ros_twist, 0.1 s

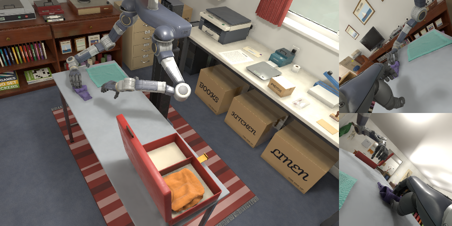R 500 -115 21, 16 72 -67, 14 66 74, 9, tips 15 37 123, 21 61 125, 4 63 124, -13 58 121, -27 60 110. L 378 133 107, 9 -26 -96, -33 91 -27, 59, tips 15 -10 124, 21 -84 125, 4 -84 125, -13 -85 122, -28 -87 109. Base. Camera 862 1267 1120, -49 -55 -68, -82 56 13

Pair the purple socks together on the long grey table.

right_twist: {linear: {x: 0.000, y: 0.006, z: 0.008}, angular: {x: -0.13, y: 0.03, z: 0.04}}
right_gripper: {position: 0.000}
right_thumb: {thumb_x: 0.000, thumb_y: 0.000, thumb_z: 0.000}
right_index: {index_x: 0.000, index_y: 0.000, index_z: 0.000}
right_middle: {middle_x: 0.000, middle_y: 0.000, middle_z: 0.000}
right_ring: {ring_x: 0.000, ring_y: 0.000, ring_z: 0.000}
right_little: {little_x: 0.000, little_y: 0.000, little_z: 0.000}
left_twist: {linear: {x: 0.000, y: 0.000, z: 0.000}, angular: {x: 0.00, y: 0.00, z: 0.00}}
left_gripper: {position: 0.060}
left_thumb: {thumb_x: 0.000, thumb_y: 0.000, thumb_z: 0.000}
left_index: {index_x: 0.000, index_y: 0.000, index_z: 0.000}
left_middle: {middle_x: 0.000, middle_y: 0.000, middle_z: 0.000}
left_ring: {ring_x: 0.000, ring_y: 0.000, ring_z: 0.000}
left_little: {little_x: 0.000, little_y: 0.000, little_z: 0.000}
cmd_vel: {linear: {x: 0.000, y: 0.000}, angular: {z: 0.00}}
